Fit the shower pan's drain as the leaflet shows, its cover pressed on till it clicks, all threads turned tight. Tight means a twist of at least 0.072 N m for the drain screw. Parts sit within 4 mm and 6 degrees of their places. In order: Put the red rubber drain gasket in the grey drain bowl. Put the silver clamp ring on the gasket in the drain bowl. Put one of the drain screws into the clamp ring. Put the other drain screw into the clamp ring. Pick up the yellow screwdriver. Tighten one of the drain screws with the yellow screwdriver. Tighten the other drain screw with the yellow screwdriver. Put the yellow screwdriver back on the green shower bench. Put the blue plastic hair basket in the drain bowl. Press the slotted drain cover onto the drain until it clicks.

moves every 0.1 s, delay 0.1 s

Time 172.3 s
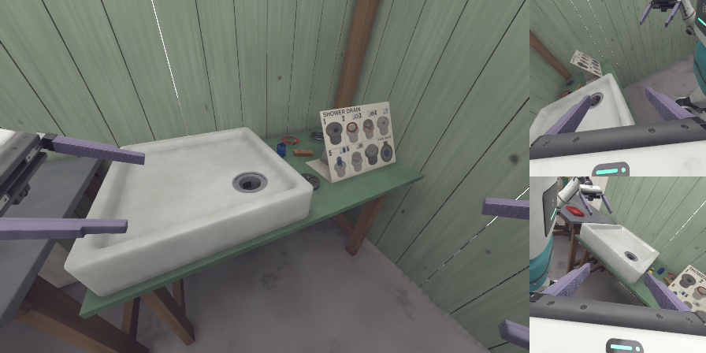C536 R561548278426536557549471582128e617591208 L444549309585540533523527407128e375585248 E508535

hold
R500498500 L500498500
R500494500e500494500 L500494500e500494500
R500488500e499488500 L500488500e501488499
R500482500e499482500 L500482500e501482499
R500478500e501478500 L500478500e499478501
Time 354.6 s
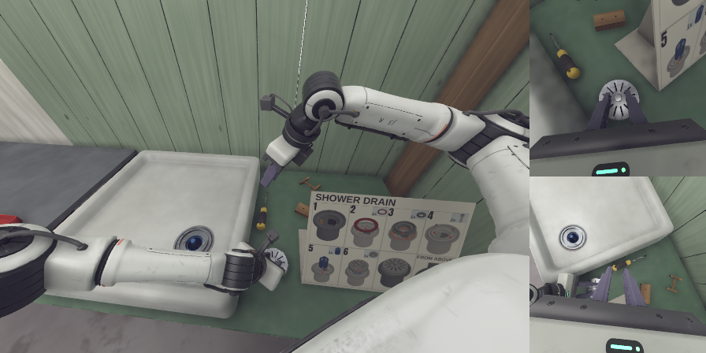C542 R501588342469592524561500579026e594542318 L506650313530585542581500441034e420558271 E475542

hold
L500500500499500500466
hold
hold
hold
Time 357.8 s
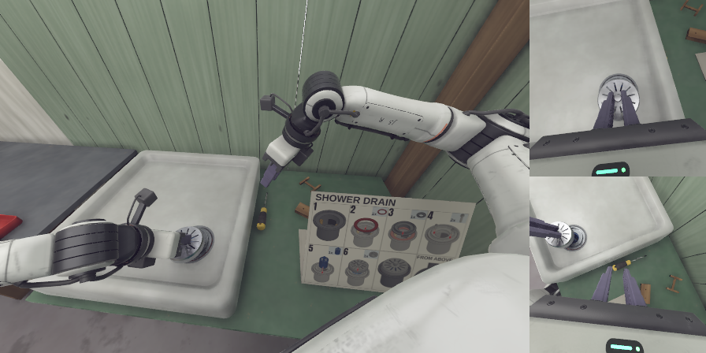C542 R501588342469592524561500579026e594542317 L441618314505586551599500490017e380533240 E475542

hold
hold
L501505506
L502511512
L502515516
L502516517
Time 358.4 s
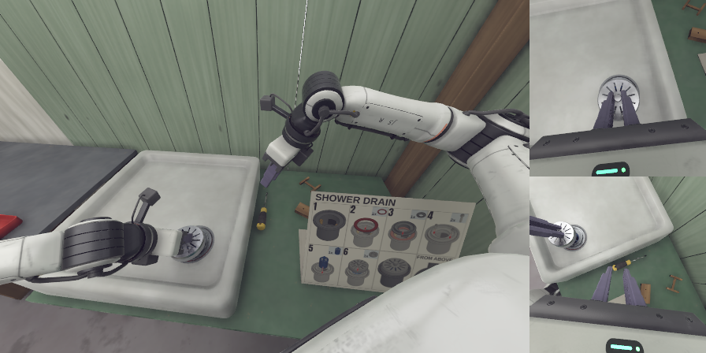C542 R501588342469592524561500579026e594542318 L441621317505586551599500490017e381534242 E475542

L501515511
L500513504
L501511501
L501510501
L500509502e501502502
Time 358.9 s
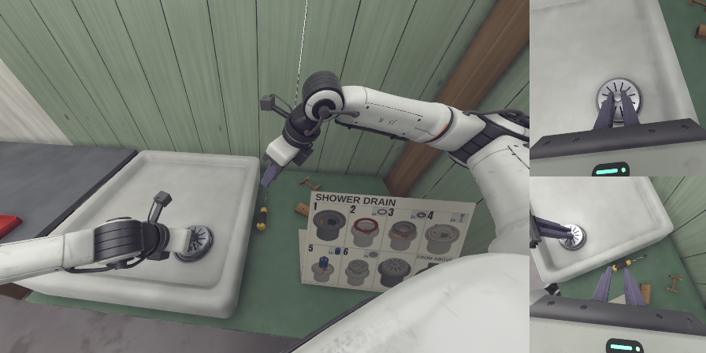C542 R501588342469592524561500579026e594542318 L442629322505586551599500490017e383540246 E475542

L500511502
L500514503
R500502502500500500500 L500516504
hold
hold
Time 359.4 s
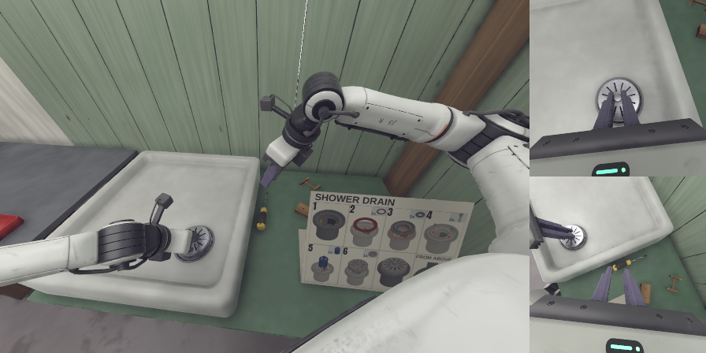C542 R501588343469592525561499579026e594542319 L442630323505585552599500490017e383540248 E475542

R499501503
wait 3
L501511503
L501506502
L501502501
L501498500
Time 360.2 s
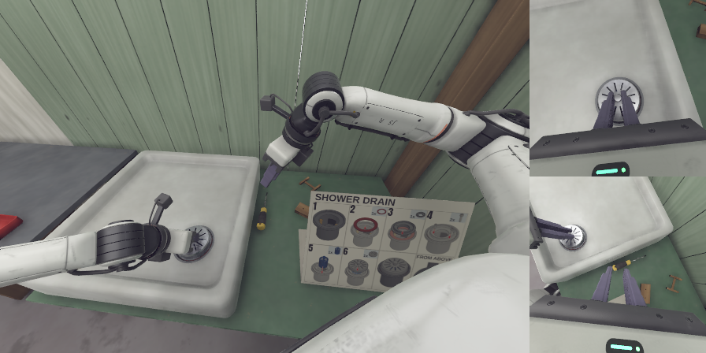C542 R501588342469592525561499579026e594542318 L442629322505585552599500490017e383540247 E475542

L500497500
R499500500 L500497500500500499500
hold
hold
hold
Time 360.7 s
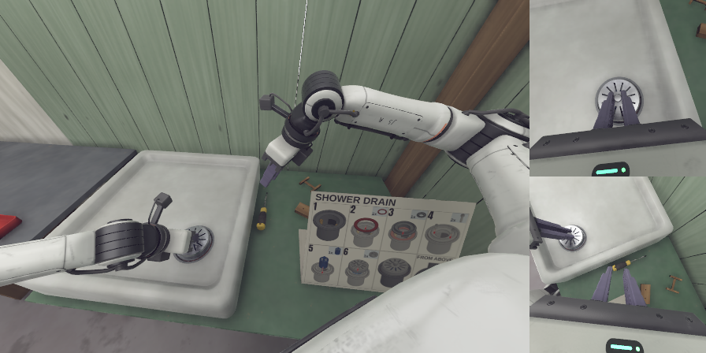C542 R500588342469592524561499579026e594542317 L442629321505586551599500490017e383540246 E475542

L500498500
L500500500500500500523
L500500501
R501500500
hold
L501500499
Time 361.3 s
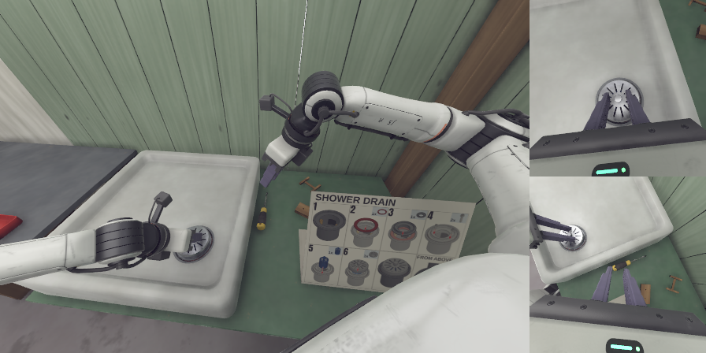C542 R500588342469592524561499579026e594542318 L442629322505586551599500490040e383540246 E475542

L500493499
L500484498500500500506e498488497
L500474493e497482494
L501466487500500500511e493478488
R500500500 L501462480e491477483
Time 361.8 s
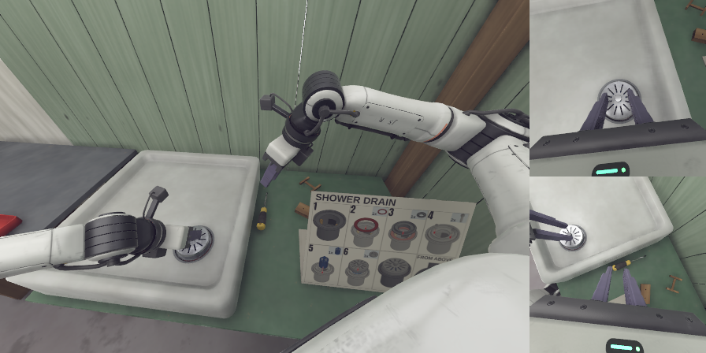C542 R501588342469592524561499579026e594542317 L442622320505586551599500490046e382535245 E475542

L501463474500500500510e491477480
L501466472e492479479
L501469475499500500503
L500477481
L500485488
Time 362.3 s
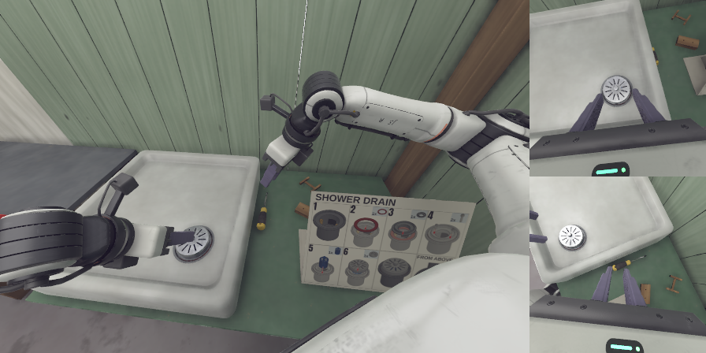C542 R501588342469592524561500579026e594542318 L442602307506585552599500490070e378523234 E475542

L500493495
L500498499
hold
hold
hold
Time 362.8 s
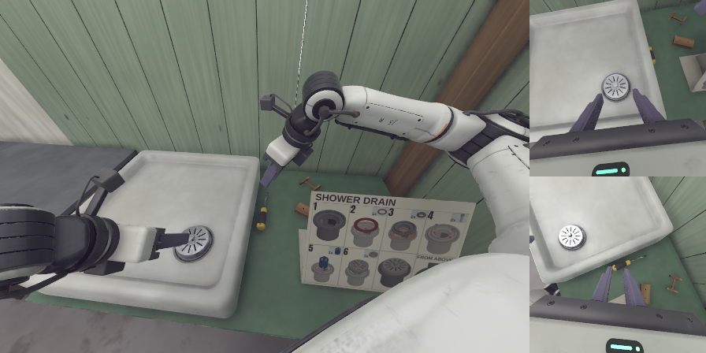C542 R501588342469592524561499579026e594542317 L442598304506586551599500490070e377521231 E475542

hold
hold
hold
hold
hold
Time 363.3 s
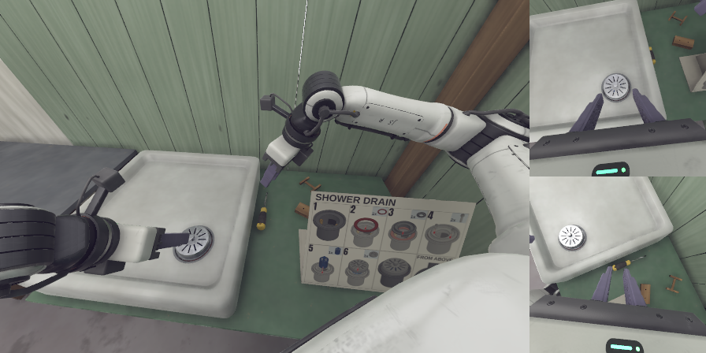C542 R501588342469592524561499579026e594542317 L442598304506586551599500490070e377521231 E475542

done
